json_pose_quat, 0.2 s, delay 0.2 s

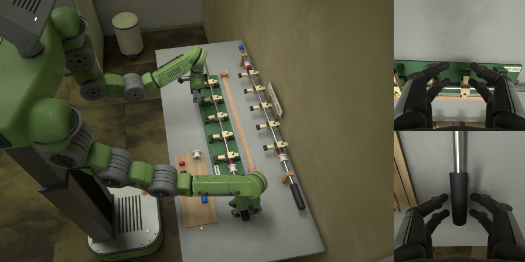R 620 -309 48, 0 2 -100, 100 1 0, 41, tips 18 -28 146, 18 29 147, -18 28 146, -18 -29 146. L 525 273 116, -1 0 -100, -1 100 1, 38, tips 19 27 146, 18 -27 147, -18 -27 147, -18 27 147. Base. Camera 373 -698 1231, 9 56 -82, 99 -17 -1
{"right": {"position": [0.620, -0.309, 0.048], "rotation": [0.007, -0.704, -0.710, -0.007], "gripper": 0.041, "thumb": [0.018, -0.028, 0.146], "index": [0.018, 0.029, 0.147], "middle": [-0.018, 0.028, 0.146], "ring": [-0.018, -0.029, 0.146]}, "left": {"position": [0.525, 0.273, 0.116], "rotation": [0.003, 0.007, -1.000, -0.003], "gripper": 0.038, "thumb": [0.019, 0.027, 0.146], "index": [0.018, -0.027, 0.147], "middle": [-0.018, -0.027, 0.147], "ring": [-0.018, 0.027, 0.147]}, "base": [0.000, 0.000, 0.000]}

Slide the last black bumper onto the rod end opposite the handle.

{"right": {"position": [0.601, -0.327, 0.086], "gripper": 0.042, "index": [0.018, 0.029, 0.146], "middle": [-0.018, 0.029, 0.146]}, "left": {"position": [0.506, 0.219, 0.109], "rotation": [-0.002, 0.128, -0.991, -0.041], "gripper": 0.039, "thumb": [0.018, 0.026, 0.147], "index": [0.018, -0.028, 0.147], "ring": [-0.018, 0.027, 0.146]}}
